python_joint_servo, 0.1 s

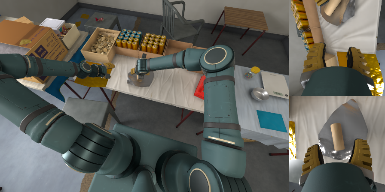R joints -6 77 36 92 70 -44 91, 569 191 90, 44 25 -86, 30 -95 -12, 72. L joints 78 45 46 120 -22 -3 32, 501 375 121, 65 -29 -70, -64 28 -72, 53. Torso joints 115. Camera 72 18 742, 45 13 -89, 28 -96 0
right.servo_j([-0.109, 1.340, 0.627, 1.602, 1.228, -0.772, 1.593])
right.gripper.move(0.072)
left.servo_j([1.355, 0.783, 0.795, 2.096, -0.391, -0.050, 0.556])
left.gripper.move(0.053)
torso.move(0.115)

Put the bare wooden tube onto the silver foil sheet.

right.servo_j([-0.076, 1.229, 0.648, 1.810, 1.180, -0.814, 1.721])
right.gripper.move(0.077)
left.servo_j([1.354, 0.782, 0.794, 2.097, -0.391, -0.051, 0.557])
left.gripper.move(0.052)
